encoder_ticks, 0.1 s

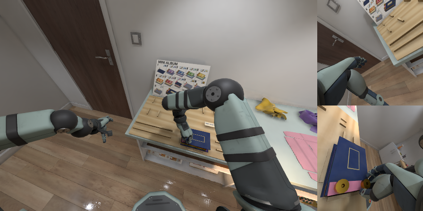R joints 120 -2 31 85 67 -63 125, 421 -169 69, -1 0 -100, -90 -44 1, 31, tips 12 17 104, 20 59 105, 5 60 105, -9 35 49. L joints 136 54 43 131 56 20 -21, 458 247 117, -1 1 -100, -100 -1 1, 81, tips 13 25 94, 18 -104 95, 4 -105 96, -11 -105 93. Torso joints 681. Base. Camera 137 -4 616, 70 -4 -71, -6 -100 0
3410,2020,2396,3020,2809,1327,3473,31,12,17,104,20,59,105,5,60,105,-9,35,49,3599,2660,2539,3535,2683,2271,1805,81,13,25,94,18,-104,95,4,-105,96,-11,-105,93,681,0,0,2048

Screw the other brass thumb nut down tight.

3472,1949,2379,3131,2754,1449,3320,34,12,15,104,20,61,105,5,63,105,-9,35,53,3599,2659,2539,3535,2683,2271,1807,81,13,26,94,18,-103,95,4,-105,96,-11,-104,93,681,0,0,2048
